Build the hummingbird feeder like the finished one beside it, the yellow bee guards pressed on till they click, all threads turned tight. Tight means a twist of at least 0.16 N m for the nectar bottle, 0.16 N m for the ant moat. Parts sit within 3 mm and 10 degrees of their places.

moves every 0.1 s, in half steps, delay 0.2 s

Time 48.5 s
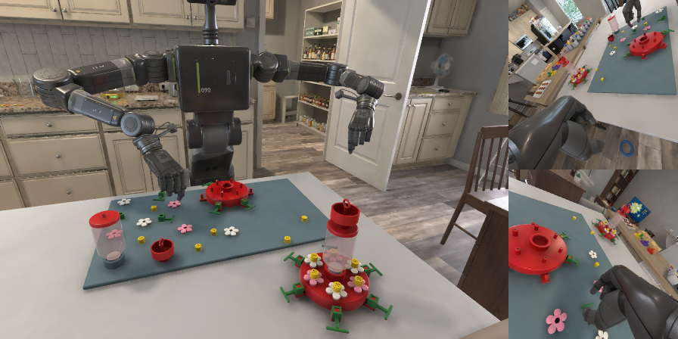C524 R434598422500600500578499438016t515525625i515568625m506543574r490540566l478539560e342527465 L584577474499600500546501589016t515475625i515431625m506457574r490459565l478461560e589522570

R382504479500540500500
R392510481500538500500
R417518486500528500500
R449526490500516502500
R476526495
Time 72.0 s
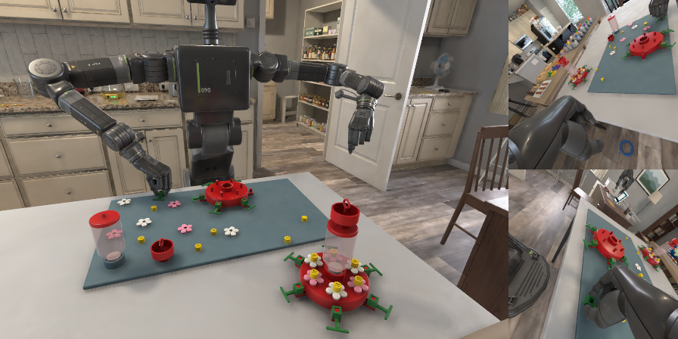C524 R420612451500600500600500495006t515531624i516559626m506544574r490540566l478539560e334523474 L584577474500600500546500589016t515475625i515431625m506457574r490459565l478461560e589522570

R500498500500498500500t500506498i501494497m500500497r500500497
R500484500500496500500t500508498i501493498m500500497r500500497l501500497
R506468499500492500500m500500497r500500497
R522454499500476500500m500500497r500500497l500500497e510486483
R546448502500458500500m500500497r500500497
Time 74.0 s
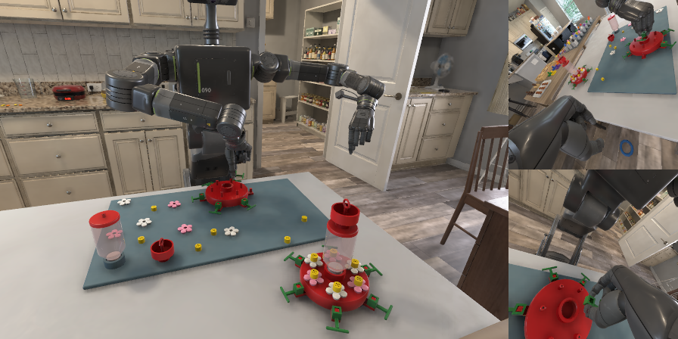C524 R487593454500600500499500600005t515532624i516558625m507544565r490542557l478541552e421527440 L585577474500600500546500589016t515475625i515431625m506457574r490459565l478461560e589521570

R524542503498470500500
R506532501498484498500e524532519
R500518500e509528511
R498508500e501522506
R498502500e501514504
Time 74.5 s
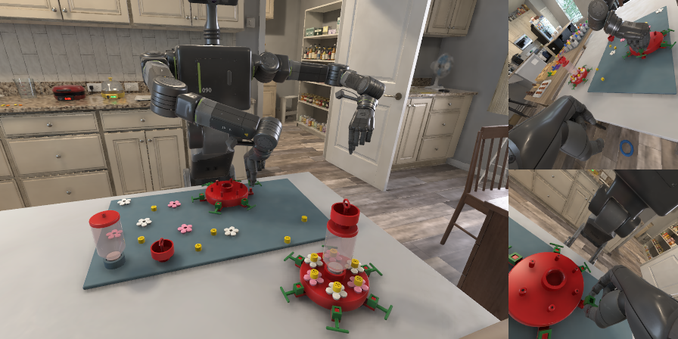C524 R496603455500600500469500595005t515532624i516558625m507544565r490542557l478541552e436534447 L585577474499600500546500589016t515475625i515431625m506457574r490459565l478461560e589521570

Re500512504
hold
hold
hold
R496500503500502500500
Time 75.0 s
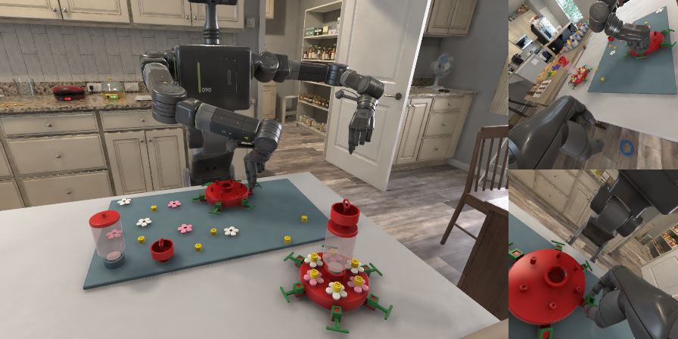C524 R496603455500600500470500595005t515532624i516558625m507544565r490542557l478541552e435537447 L585577474499600500546500589016t515475625i515431625m506457574r490459565l478461560e589521570

R495502505500506500500
R495504507500508500500
R497506506
R498506504
R498506500
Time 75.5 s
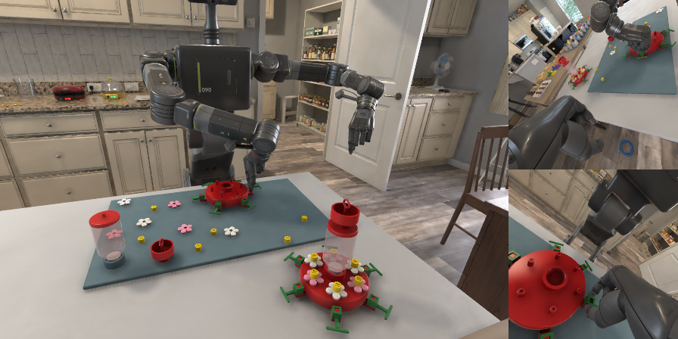C524 R496604456500600500473500596005t515532624i516558625m507544565r490542557l478541552e434538447 L585577474499600500546500589016t515475625i515431625m506457574r490459565l478461560e589521570

R498506500
R498506500
R498506502
R498508502e503516506
R498510502e505520507
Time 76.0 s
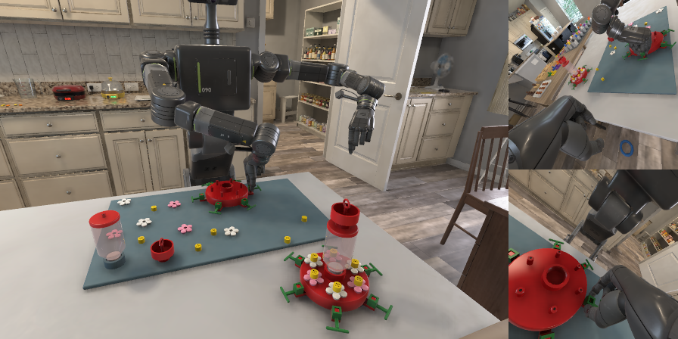C524 R496606456500600500473500596005t515532624i516558625m507544565r490542557l478541552e434539447 L585577474499600500546500589016t515475625i515431625m506457574r490459565l478461560e589521570

R498512502e503522508
R498510500e503516506
R498510500
R498498502
hold
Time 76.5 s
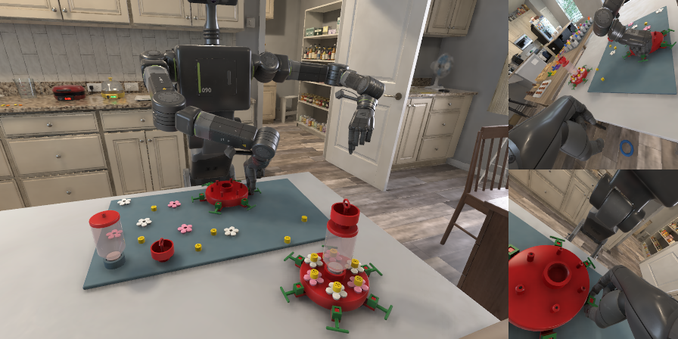C524 R496609456500600500473500596005t515532624i516558625m507544565r490542557l478541552e434543449 L585577474499600500546500589016t515475625i515431625m506457574r490459565l478461560e589522570

hold
hold
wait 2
Rt502506499r500501500
Rt501503499i501497499
Rt499500500i500501500r500499500
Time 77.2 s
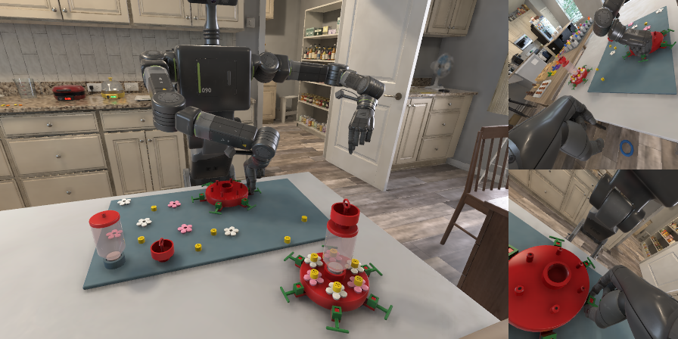C524 R496609456500600500473500596005t515532624i516558625m507544565r490542557l478541552e434543449 L585577474499600500546500589016t515475625i515431625m506457574r490459565l478461560e589522570

Rt500499500r500499500
Rt500498500i500502500
Rt500498500i499502500
Rt500497500i499503500
Rt500495500i499508500m500500502r500500503l501498502
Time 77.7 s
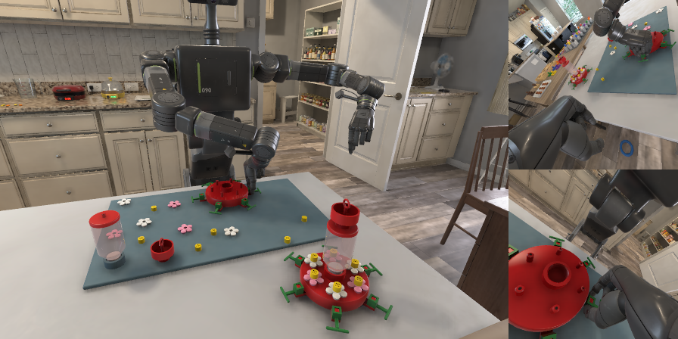C524 R496609456500600500473500596008t515529624i516560625m507544565r490541557l478541552e434543449 L585577474499600500546500589016t515475625i515431625m506457574r490459565l478461560e589522570

Rt500497500m500500504r500499504l501498503
Rl500499505
Rr500500502
R498490500m500500502r500500502l500500503
R498478500r500500502l501499502
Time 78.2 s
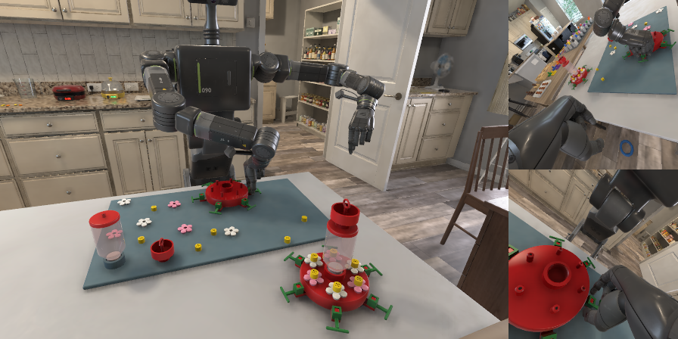C524 R496609456500600500473500596016t515525624i515568626m507544568r490540561l478539556e434543449 L585577474499600500546500589016t515475625i515431625m506457574r490459565l478461560e589522570

R498470500m500500502r500500502l501500502
R498474502m499500502r500500502
R498482502m499500502r500500502l500500501
Rm500500502r500500502
Rm500500502
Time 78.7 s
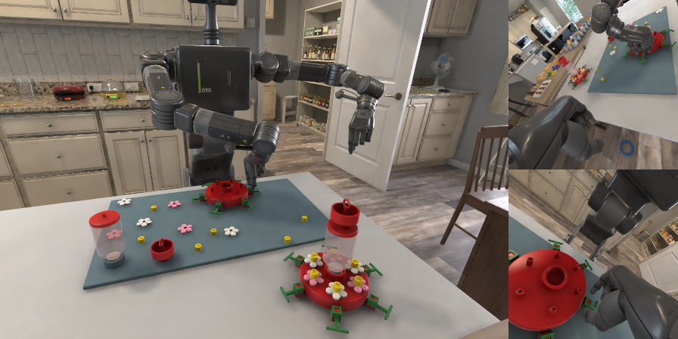C524 R496604456500600500473500596016t515525624i515569626m506544571r490540565l479539559e433541447 L585577474499600500546500589016t515475625i515431625m506457574r490459565l478461560e589522570

Rm500500502
Rm500500502
hold
Rt500495501i500506501
Rt500483503i499518502
Rt500471501i500529500
Rt500470498i500528497
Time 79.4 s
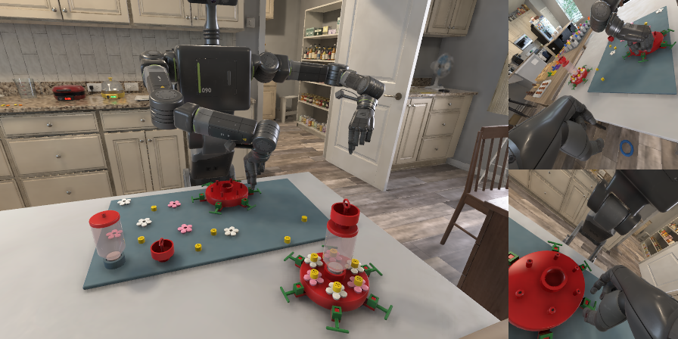C524 R496604456500600500473500596021t515522625i515573626m506544574r490540566l478539560e433541447 L585577474499600500546500589016t515475625i515431625m506457574r490459565l478461560e589522570

Rt501479496i501518496
hold
Rt500496499
hold
hold
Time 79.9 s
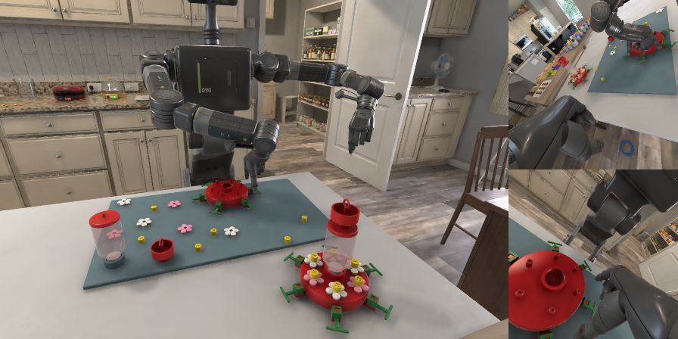C524 R496604456500600500473500596072t515487623i515604624m506544574r490540566l478539560e433541447 L585577474499600500546500589016t515475625i515431625m506457574r490459565l478461560e589522570

R484488500500508500500t500503501i500497501
R466478496500518500500t500509501i500491501
R437478490500534500500t500513501i500488501e409492469
R413484485500546500500t500512500i500488497e377496469
R391494483500556500500t500509497i500489490e348500475
R383500482500562500500t501510491i501488483e334504490
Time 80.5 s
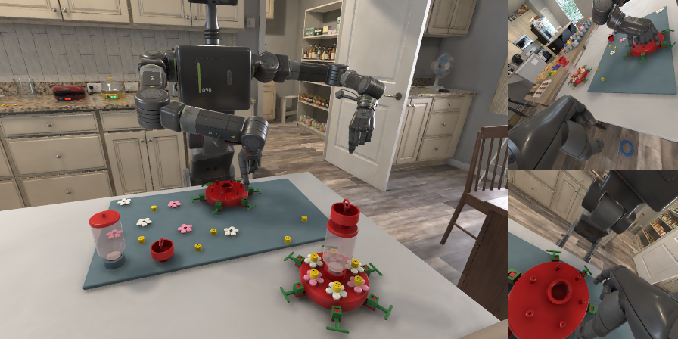C524 R486601454500600500492500600052t515500624i515591625m506544574r490540566l478539560e418539442 L585577474499600500546501589016t515475625i515431625m506457574r490459565l478461560e589521570

R379504483500566500500t501512483i501491486e332502507
R381504483502566500500i500497493e334496524
R379504483502566498500t500504492i500499498e338490538
R379506481500564500500t499500500
R377506481500566500500t500503501i501496499m500500498r500500498l501501498
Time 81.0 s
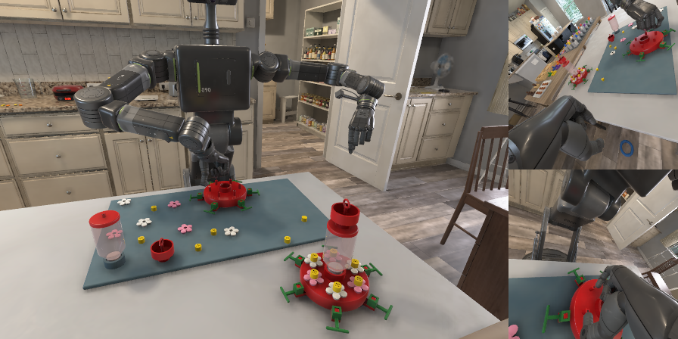C524 R458601450500600500545500589031t516515608i516578608m506544574r490540566l478539560e377539445 L585577474499600500546500589016t515475625i515431625m506457574r490459565l478461560e589521570

R380506479500564500500t500501499i500500499m499500500r500499500l501500500
R379506481500566500500i500501500m500500501r500500501
R379506481500564500500m500500501r500500501l500500501
R379506481500564500500
R380506479500566500500
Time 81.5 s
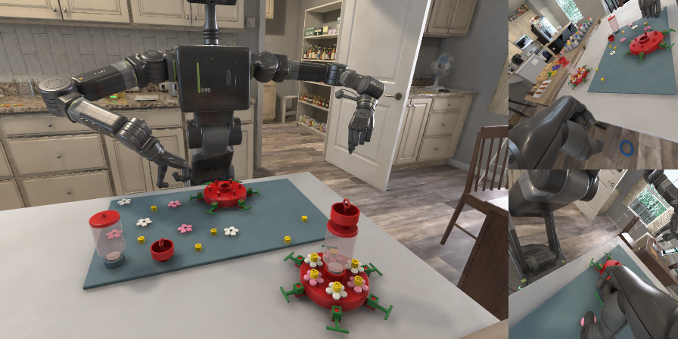C524 R429603445500600500585500553029t516516607i516577607m506544574r490540566l479539559e345533464 L584577474499600500546501589016t515475625i515431625m506457574r490459565l478461560e589522570

R382508479500566500500
R386510480500564500500
R401514484500554500500
R421516486500542500500
R449524490500526500500
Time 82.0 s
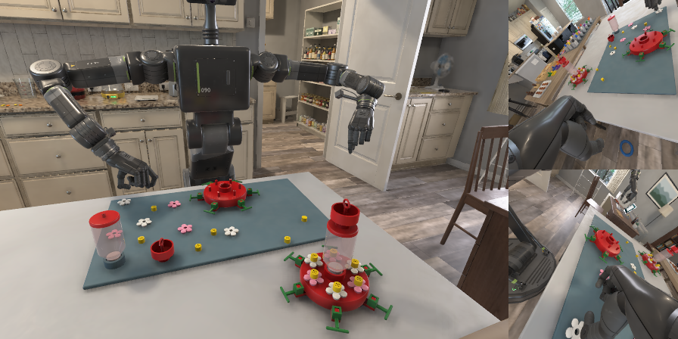C524 R401605441500600500600500502029t516516607i516577607m506544574r490540566l479539560e328522485 L584577474499600500546501589016t515475625i515431625m506457574r490459565l478461560e589521570

R470528494500512502500
R488522497
R498510498
hold
hold
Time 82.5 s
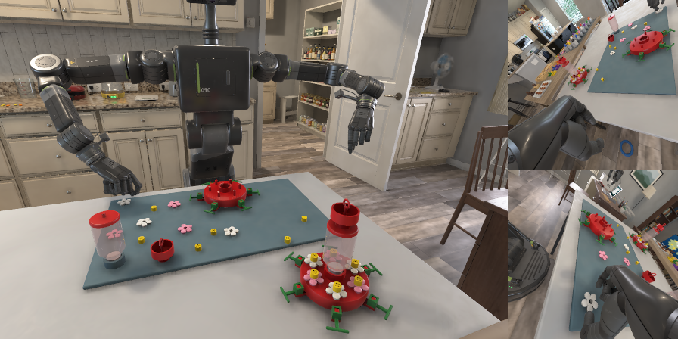C524 R394610439500600500600500490029t516516607i516577607m506544574r490540566l479539560e327520487 L584577474500600500546500589016t515475625i515431625m506457574r490459565l478461560e589522570

R500500500
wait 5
R502500498
hold
hold
R500498500
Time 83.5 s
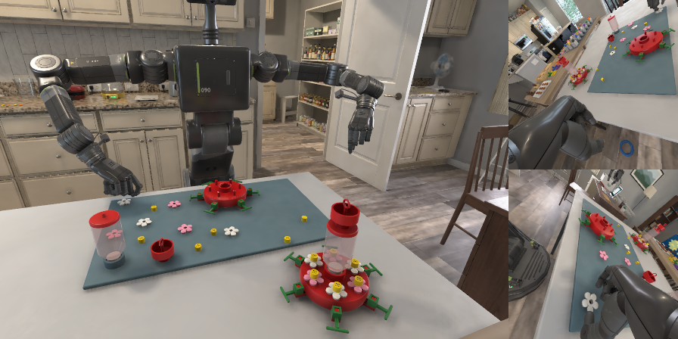C524 R394611439499600500600501490029t516516607i516577607m506544574r490540566l479539560e327521487 L584577474500600500546500589016t515475625i515431625m506457574r490459565l478461560e589522570

hold
R500504500
R502514498
R502524498
R502526498
R502524500
R500516500
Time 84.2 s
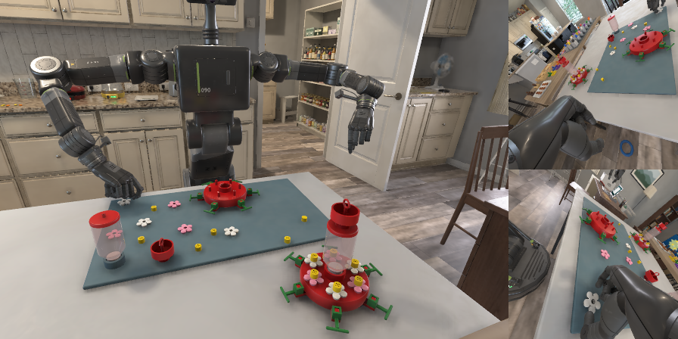C524 R395614439499600500600501490029t516516607i516577607m506544574r490540566l479539560e328522486 L584577474500600500546500589016t515475625i515431625m506457574r490459565l478461560e589522570

R500510500
hold
hold
Rt500502499i500497500
Rt501505499i500495500
hold
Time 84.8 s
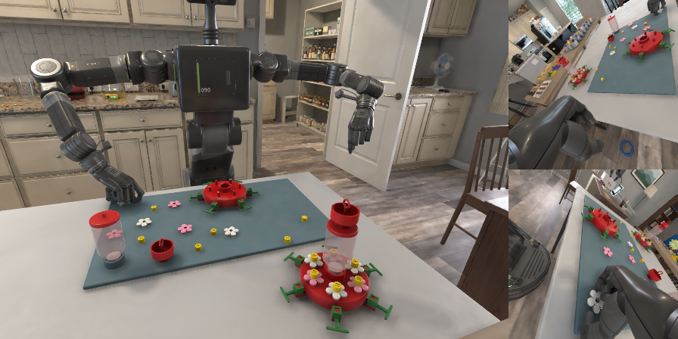C524 R395617439499600500600501490029t516517607i516577607m506544574r490540566l479539560e329523485 L584577474500600500546501589016t515475625i515431625m506457574r490459565l478461560e589521570

Rt501504500i501495500
Ri500495500
Rt500502500
Ri501496501
Rt500503500i500496501
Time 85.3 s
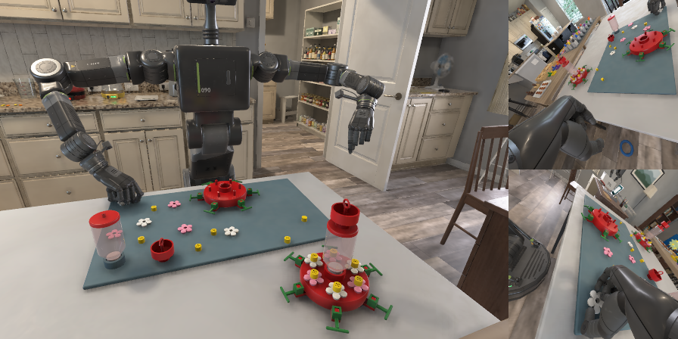C524 R395617439500600500600500490020t517522606i517570607m506544574r490540566l479539560e329524485 L584577474500600500546500589016t515475625i515431625m506457574r490459565l478461560e589522570

Rt500503500i500496500
Rt500504500i500495500
Rt500499500i500499500
Rt500501499i500498499m500500499r500500499l500500499
R500498500500498500500t500503499i500497499m500500497r500500497l500500497
